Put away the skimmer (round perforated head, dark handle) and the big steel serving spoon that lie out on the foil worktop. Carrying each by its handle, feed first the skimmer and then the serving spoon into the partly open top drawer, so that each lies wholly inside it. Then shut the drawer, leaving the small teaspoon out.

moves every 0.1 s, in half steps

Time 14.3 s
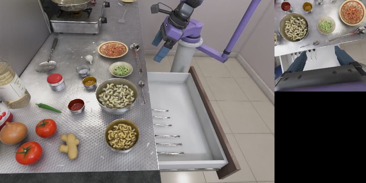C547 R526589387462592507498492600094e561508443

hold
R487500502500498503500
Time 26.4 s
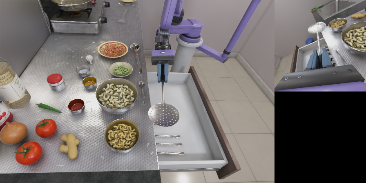C547 R537609362499547412402518511017e545518431

R588550461511506488500e553528446
R589556469512512489500e565530448
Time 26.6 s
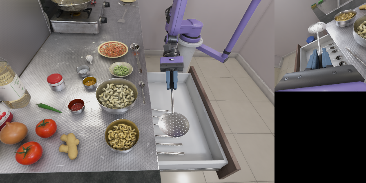C547 R547615357499551414404522514017e551521425

R584564484515518492500e576532442
R574570498518524495500
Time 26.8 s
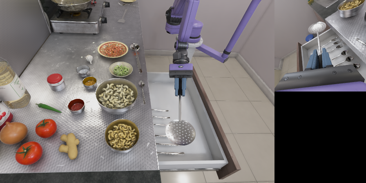C547 R557622355495555417406524522017e559525418

R557570514518530500500
R541566526519532503500
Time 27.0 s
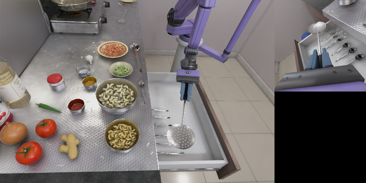C547 R563630357486561422409522534017e569528411

R523558537517534505500
R510550546515534508500
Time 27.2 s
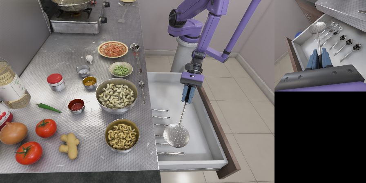C547 R566636360475566429414518547017e579532407

R497542551512534511500
R488538553509536514500
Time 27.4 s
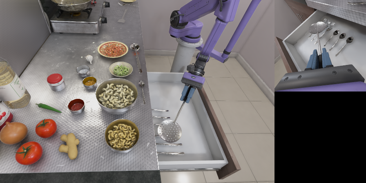C547 R566641366464568436420512558017e587535403

R476534554506536514500
R466530556504534514500
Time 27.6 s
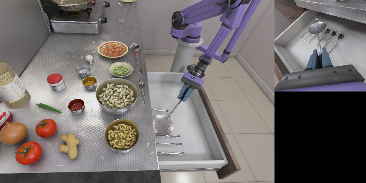C547 R564645372451567443428506569017e594540400

R455530556501534514500
R445530558498534517500
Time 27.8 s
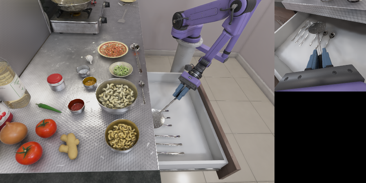C547 R559649378441564451437502578017e598545398

R431532556495534517500
R422536554494530516500
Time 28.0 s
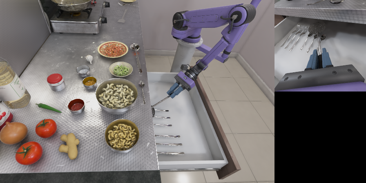C547 R552652384431559458448500585017e599553394

R423538547494524513500e469574478
R433538537494518510500e457566486
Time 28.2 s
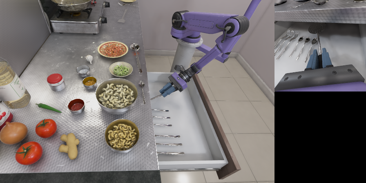C547 R543656390424554463456499590017e596562391

R446536524496510504500
R457532515497506503500
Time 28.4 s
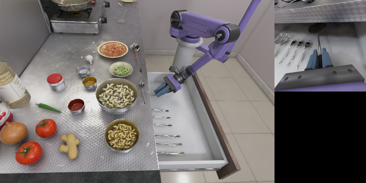C547 R536660393421551466460500592017e591568390

R465526512
R473522506500502500500
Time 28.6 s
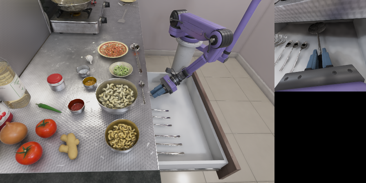C547 R532664394420550467462500592017e587572389

R479518503500502500500
R482516502
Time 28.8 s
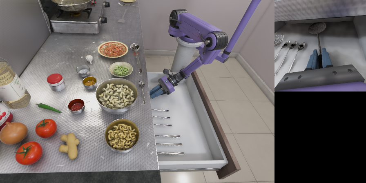C547 R530666394420550467463501593017e583574388

hold
R497502500
